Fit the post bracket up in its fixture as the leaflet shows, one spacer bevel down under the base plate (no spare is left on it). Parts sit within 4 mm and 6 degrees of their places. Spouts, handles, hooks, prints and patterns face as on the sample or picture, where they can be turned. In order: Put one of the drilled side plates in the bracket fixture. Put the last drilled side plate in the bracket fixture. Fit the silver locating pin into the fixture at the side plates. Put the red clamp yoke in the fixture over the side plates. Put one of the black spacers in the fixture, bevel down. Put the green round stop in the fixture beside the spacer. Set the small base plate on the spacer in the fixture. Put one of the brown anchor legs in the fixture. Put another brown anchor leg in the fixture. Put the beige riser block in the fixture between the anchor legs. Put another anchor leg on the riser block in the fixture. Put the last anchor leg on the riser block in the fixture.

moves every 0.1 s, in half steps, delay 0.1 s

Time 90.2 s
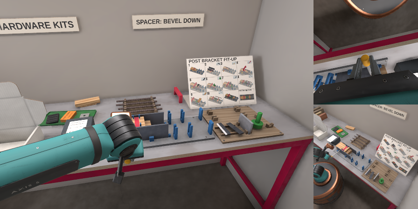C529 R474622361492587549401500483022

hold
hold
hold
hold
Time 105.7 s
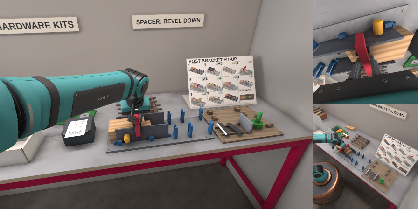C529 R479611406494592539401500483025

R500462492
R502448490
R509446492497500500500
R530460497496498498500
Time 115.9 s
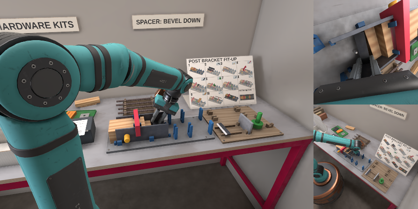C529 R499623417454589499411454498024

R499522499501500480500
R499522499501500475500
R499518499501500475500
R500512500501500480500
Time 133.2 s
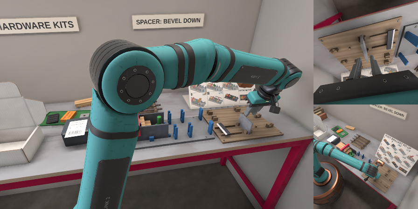C529 R604608411493592538401500483025

hold
R497498500
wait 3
R496496501
hold
hold
R494510503
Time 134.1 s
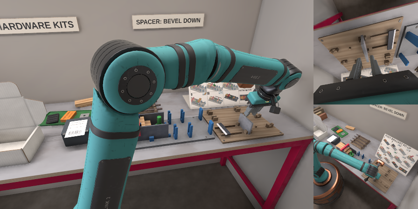C529 R604608411494592538401500483025

R494526505
R495540510
R497548511
R497542508
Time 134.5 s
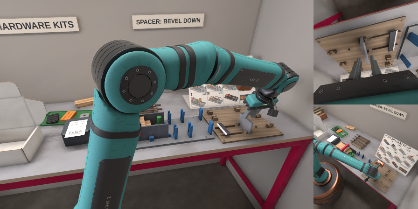C529 R604614412494592538401500483025

R495534507
hold
R497508503
hold
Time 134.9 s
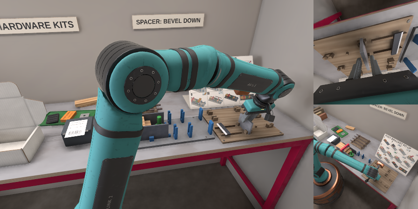C529 R604618413494592538401500483025

hold
R497498500500500500475
hold
hold
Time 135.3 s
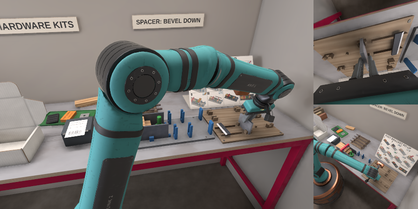C529 R604618413493592538401500483009

hold
R497490500
R497480500
R499464499
R499448499
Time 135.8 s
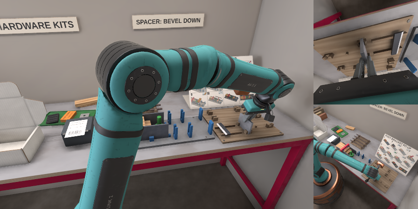C529 R604617413493592538401500483009

R499444499
R497448500501500499500
R497462500
hold
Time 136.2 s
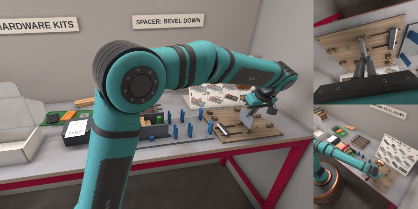C529 R604610413494592538401500483009

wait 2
R497494500
hold
R494492500
R477488499
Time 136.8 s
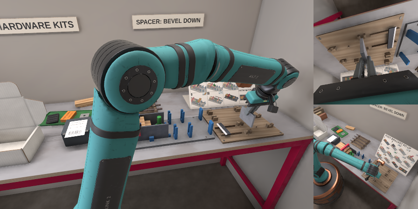C529 R604608413494592538401500483009

R456480499
R422468497
R394458495
R371452494
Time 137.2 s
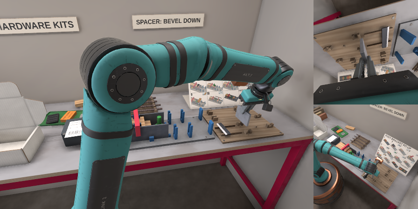C529 R594605413494592538401500483009

R361450495
R359450495
R357454493
R356458495
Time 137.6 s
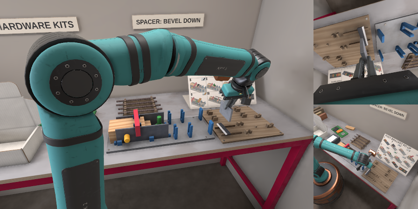C529 R572598412494592538401501484009

R354464493
R353472495
R352480493501500501500
R352486493
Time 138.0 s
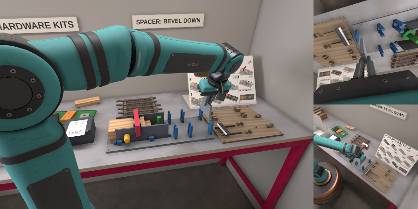C529 R549594411494592538401501484009

R352492493
R352494493
R352496493
R352496493
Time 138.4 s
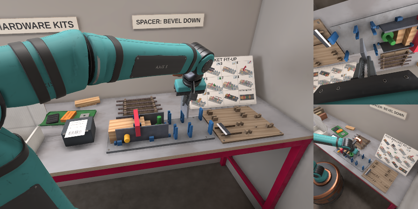C529 R525593410494592539401500484009

R354496493
R363498494
R380502495
R410512495
